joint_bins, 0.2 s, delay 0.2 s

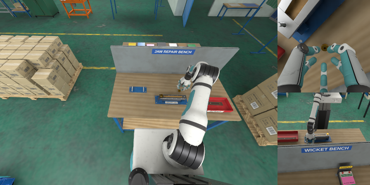R joints 23 67 65 0 47 -16, 676 -260 80, 0 0 -100, 99 -12 0, 42, tips 0 -29 147, 27 -9 146, 17 23 146, -17 24 147, -28 -9 146. Torso joints 869. Base. Camera 15 187 944, 56 1 -83, 3 -100 0

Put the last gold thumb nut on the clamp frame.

128 136 121 128 127 128 67 128 128 128 128 128 128 128 128 128 128 128 128 128 128 128 128 128 128 128
